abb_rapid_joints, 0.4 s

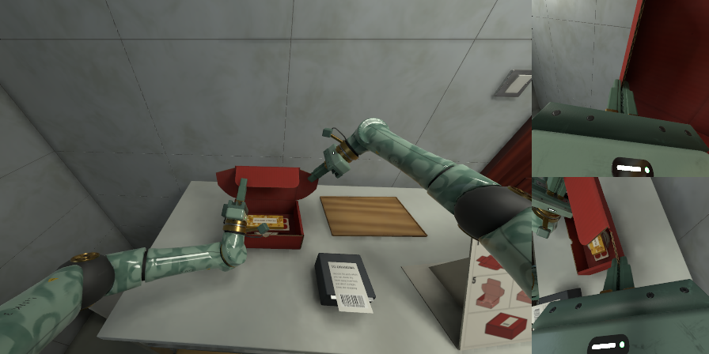R joints 86 27 -72 51 137 -90 -38, 646 -145 994, 6 64 -77, 99 -12 -2, 2. L joints 59 24 -92 86 -47 -91 54, 599 81 1004, 86 -12 50, 51 3 -86, 2. Torso joints 316. Base. Head 1 38. Camera 161 2 1365, 79 2 -61, 2 -100 0
T_ROB_R: MoveAbsJ [86.2,27.0,-71.6,50.9,136.5,-90.3,-37.8], vmax, fine, tool0;
T_ROB_R: g_MoveTo 2.2;
T_ROB_L: MoveAbsJ [59.3,24.3,-92.2,85.8,-47.5,-91.2,53.7], vmax, fine, tool0;
T_ROB_L: g_MoveTo 2.1;
Set_torso [316.0];
Set_base [0.0,0.0,0.0];
Set_head [1.2,37.5];

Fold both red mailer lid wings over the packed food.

T_ROB_R: MoveAbsJ [86.1,26.8,-71.7,50.5,136.5,-90.1,-37.7], vmax, fine, tool0;
T_ROB_R: g_MoveTo 0.0;
T_ROB_L: MoveAbsJ [59.4,24.4,-92.4,85.5,-48.1,-91.1,54.4], vmax, fine, tool0;
T_ROB_L: g_MoveTo 34.1;
Set_base [0.0,-0.1,0.0];
